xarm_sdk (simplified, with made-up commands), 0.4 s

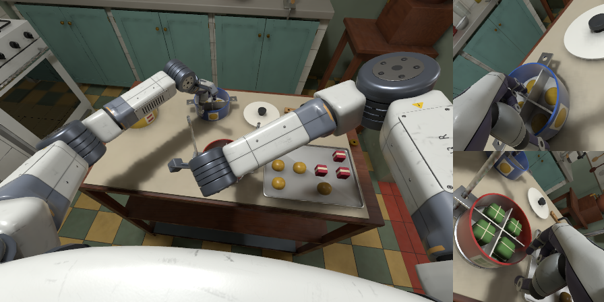R 392 11 101, 2 -25 -97, 99 -10 4, 25, tips 15 19 124, 15 75 126, 6 44 74, -10 41 66, -21 40 59. L 690 155 59, 0 0 -100, -94 35 0, 61, tips 15 5 125, 15 -99 125, 6 -44 74, -10 -40 66, -21 -39 59. Base. Head 7 56. Camera 121 10 601, 56 7 -83, 13 -99 0
right.set_servo_cartesian([391.7, 10.7, 101.0, 177.4, 14.0, 83.6])
right.set_gripper_position(222)
right.move_thumb(15.0, 19.1, 124.1)
right.move_index(15.3, 74.6, 125.6)
right.move_middle(6.4, 43.7, 74.3)
right.move_ring(-9.9, 40.7, 65.8)
right.move_little(-21.2, 39.7, 58.8)
left.set_servo_cartesian([690.3, 155.2, 59.1, -179.8, 0.0, -110.7])
left.set_gripper_position(538)
left.move_thumb(15.3, 4.7, 124.6)
left.move_index(15.0, -98.6, 125.4)
left.move_middle(6.0, -43.5, 74.3)
left.move_ring(-10.1, -40.1, 66.3)
left.move_little(-21.1, -39.4, 59.5)
base.move(0.0, 0.0, 0.0)
head.move(7.2, 56.0)

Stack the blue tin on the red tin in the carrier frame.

right.set_servo_cartesian([381.5, -70.7, 95.7, 177.4, 8.1, 71.7])
right.set_gripper_position(249)
right.move_thumb(15.0, 16.6, 125.1)
right.move_index(15.3, 75.6, 125.6)
right.move_middle(6.4, 43.8, 74.5)
right.move_ring(-9.9, 40.8, 65.8)
right.move_little(-21.3, 38.7, 59.7)
left.set_servo_cartesian([690.2, 155.4, 45.2, -179.8, 0.0, -110.7])
left.set_gripper_position(467)
left.move_thumb(15.4, -1.2, 124.7)
left.move_index(15.1, -91.8, 125.6)
left.move_ring(-10.1, -40.0, 65.9)
left.move_little(-20.8, -39.5, 59.6)
head.move(7.4, 55.9)
